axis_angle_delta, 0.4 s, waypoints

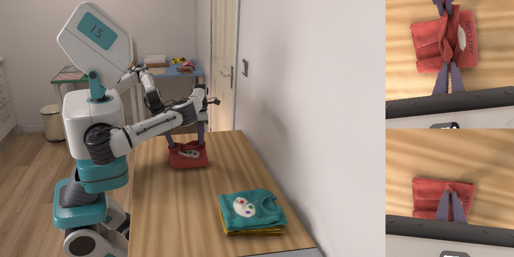R 508 71 96, 0 0 -100, -16 -99 0, 7. L 368 102 94, 27 -4 -96, -16 -99 0, 8. Base. Camera 49 -1171 795, 29 86 -43, 94 -33 -2

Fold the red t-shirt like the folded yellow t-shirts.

right position: 0.2 1.1 -2.2; rotation: 0.53 -0.83 -0.15 0.2; gripper: 0.5
left position: 0.1 1.1 -2.1; rotation: 0.60 -0.59 0.54 0.1; gripper: 0.8
